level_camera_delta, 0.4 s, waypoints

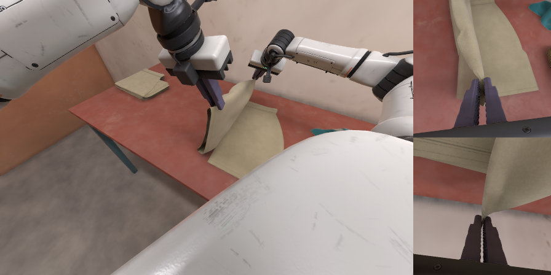R 246 332 677, 6 73 69, -94 -18 27, 5. L 29 228 311, 37 89 26, 83 -19 -52, 10. Base. Head -35 50. Camera 1290, 0 77 64, 100 0 0

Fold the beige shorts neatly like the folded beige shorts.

R480500505500497500499 L489500499500497500496 B500500482
